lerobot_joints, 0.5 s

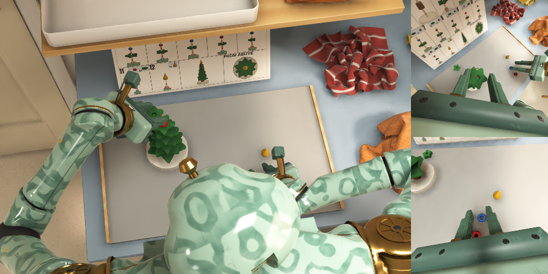R joints 57 44 -111 121 16 -77 115, 367 -136 66, 62 19 -76, 30 -95 1, 27. L joints 37 32 -32 123 86 -102 32, 458 100 277, 37 -52 -77, -81 -58 0, 36. Torso joints 387. Base. Camera -66 71 1333, 39 -6 -92, -15 -99 0
{"right_j1.pos": 56.8, "right_j2.pos": 43.8, "right_j3.pos": -111.4, "right_j4.pos": 121.4, "right_j5.pos": 16.4, "right_j6.pos": -77.3, "right_j7.pos": 114.8, "right_grip.pos": 24, "left_j1.pos": 37.0, "left_j2.pos": 32.3, "left_j3.pos": -32.5, "left_j4.pos": 122.8, "left_j5.pos": 85.5, "left_j6.pos": -101.9, "left_j7.pos": 31.7, "left_grip.pos": 33, "t1.pos": 387.2, "forward.pos": 0.0, "left.pos": 0.0, "turn_left.pos": 0.0}

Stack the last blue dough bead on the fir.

{"right_j1.pos": 56.8, "right_j2.pos": 43.8, "right_j3.pos": -111.4, "right_j4.pos": 121.4, "right_j5.pos": 16.4, "right_j6.pos": -77.2, "right_j7.pos": 114.7, "right_grip.pos": 24, "left_j1.pos": 38.2, "left_j2.pos": 28.7, "left_j3.pos": -34.3, "left_j4.pos": 119.1, "left_j5.pos": 82.0, "left_j6.pos": -101.0, "left_j7.pos": 30.6, "left_grip.pos": 32, "t1.pos": 387.1, "forward.pos": 0.0, "left.pos": 0.0, "turn_left.pos": 0.0}
